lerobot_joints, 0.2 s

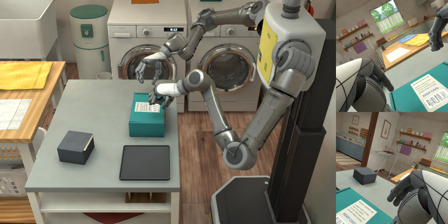R joints 42 58 -62 122 14 -42 83, 623 -112 164, 21 42 -88, 92 23 33, 42, tips 14 21 134, 25 79 136, 6 79 136, -11 80 132. L joints 26 27 -47 129 -4 -85 61, 576 70 157, 31 -17 -93, -94 5 -32, 25, tips 14 -22 134, 16 -80 136, 7 -47 80, -11 -44 71. Torso joints 826. Base. Camera 565 1401 1084, -2 -81 -59, -100 2 0
{"right_j1.pos": 41.6, "right_j2.pos": 58.2, "right_j3.pos": -62.3, "right_j4.pos": 122.4, "right_j5.pos": 13.6, "right_j6.pos": -42.3, "right_j7.pos": 83.3, "right_grip.pos": 41, "right_thumb_x.pos": 13.7, "right_thumb_y.pos": 20.9, "right_thumb_z.pos": 134.3, "right_index_x.pos": 24.5, "right_index_y.pos": 79.5, "right_index_z.pos": 135.7, "right_middle_x.pos": 6.3, "right_middle_y.pos": 79.4, "right_middle_z.pos": 135.7, "right_ring_x.pos": -11.2, "right_ring_y.pos": 80.3, "right_ring_z.pos": 131.6, "left_j1.pos": 26.1, "left_j2.pos": 26.5, "left_j3.pos": -46.6, "left_j4.pos": 129.0, "left_j5.pos": -4.3, "left_j6.pos": -85.3, "left_j7.pos": 60.8, "left_grip.pos": 24, "left_thumb_x.pos": 13.9, "left_thumb_y.pos": -22.0, "left_thumb_z.pos": 133.9, "left_index_x.pos": 16.2, "left_index_y.pos": -79.9, "left_index_z.pos": 135.5, "left_middle_x.pos": 7.1, "left_middle_y.pos": -46.8, "left_middle_z.pos": 80.3, "left_ring_x.pos": -10.5, "left_ring_y.pos": -43.6, "left_ring_z.pos": 71.1, "t1.pos": 826.2, "forward.pos": 0.0, "left.pos": 0.0, "turn_left.pos": 0.0}

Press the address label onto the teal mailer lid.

{"right_j1.pos": 36.1, "right_j2.pos": 61.8, "right_j3.pos": -58.2, "right_j4.pos": 127.0, "right_j5.pos": 6.8, "right_j6.pos": -47.4, "right_j7.pos": 86.2, "right_grip.pos": 41, "right_thumb_x.pos": 13.7, "right_thumb_y.pos": 21.9, "right_thumb_z.pos": 134.3, "right_index_x.pos": 24.5, "right_index_y.pos": 79.5, "right_index_z.pos": 135.7, "right_middle_x.pos": 6.3, "right_middle_y.pos": 79.5, "right_middle_z.pos": 135.7, "right_ring_x.pos": -11.1, "right_ring_y.pos": 80.1, "right_ring_z.pos": 131.6, "left_j1.pos": 23.2, "left_j2.pos": 33.3, "left_j3.pos": -40.0, "left_j4.pos": 130.9, "left_j5.pos": 1.7, "left_j6.pos": -75.9, "left_j7.pos": 58.6, "left_grip.pos": 24, "left_thumb_x.pos": 13.3, "left_thumb_y.pos": -21.6, "left_thumb_z.pos": 134.2, "left_index_x.pos": 16.1, "left_index_y.pos": -80.2, "left_index_z.pos": 135.5, "left_middle_x.pos": 7.1, "left_middle_y.pos": -46.6, "left_middle_z.pos": 80.1, "left_ring_x.pos": -10.5, "left_ring_y.pos": -43.6, "left_ring_z.pos": 70.4, "t1.pos": 826.2, "forward.pos": 0.0, "left.pos": 0.0, "turn_left.pos": 0.0}
